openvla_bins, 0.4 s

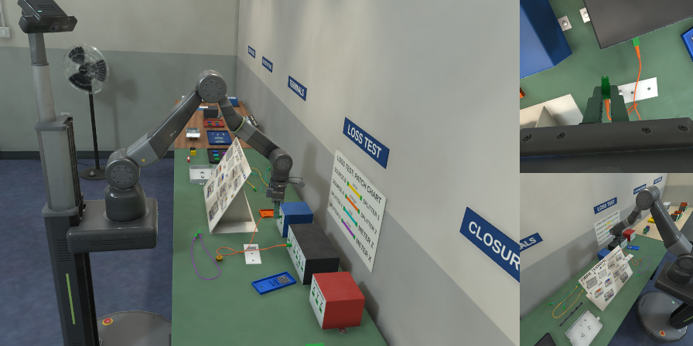R 64 162 1621, -6 92 38, -6 38 -92, 10. Base. Camera 923, 6 -92 -39

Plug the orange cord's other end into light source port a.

124 146 192 131 87 111 0 128 128 128
